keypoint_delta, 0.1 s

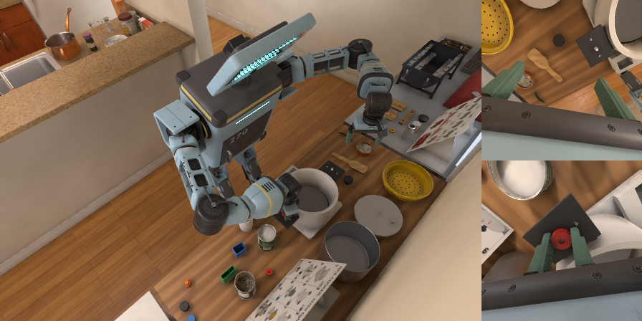R 110 1055 541, 0 100 -1, -27 0 96, 27. L 436 899 773, 0 100 -1, -100 0 7, 105. Base. Camera 1209, -5 79 62, 100 7 0

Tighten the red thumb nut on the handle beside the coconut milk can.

R500500499492500525508500474 L500500500 B500500500
